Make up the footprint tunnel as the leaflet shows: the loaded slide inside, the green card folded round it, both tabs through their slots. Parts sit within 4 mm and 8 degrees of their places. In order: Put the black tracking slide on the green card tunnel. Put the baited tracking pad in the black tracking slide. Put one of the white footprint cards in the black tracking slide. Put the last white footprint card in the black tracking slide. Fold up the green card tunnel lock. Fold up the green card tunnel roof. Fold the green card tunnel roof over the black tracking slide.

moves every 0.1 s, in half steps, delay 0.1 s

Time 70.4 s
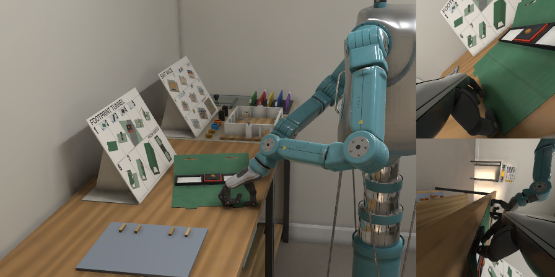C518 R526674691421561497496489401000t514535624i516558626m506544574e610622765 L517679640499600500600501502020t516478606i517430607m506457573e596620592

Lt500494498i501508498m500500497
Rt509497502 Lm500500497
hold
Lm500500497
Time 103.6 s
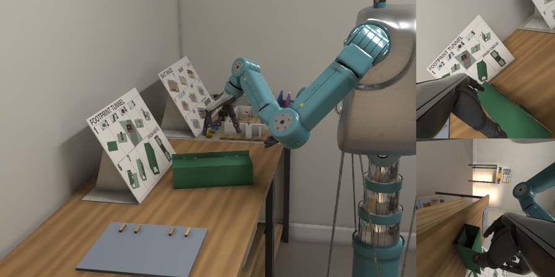C518 R546651706422562498494489401026t515518624i515575625m506544574e626619789 L507635692510599498598489483068t515510624i515397625m506456574e553614627

hold
hold
hold
hold
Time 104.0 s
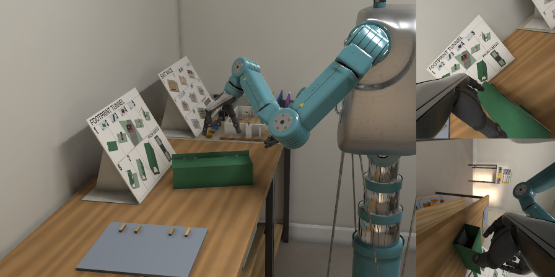C518 R546651706422562498494489401026t515518624i515575625m506544574e626619789 L507635692510599498598489483068t515510624i515397625m506456574e553614627

hold
hold
hold
hold
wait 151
done
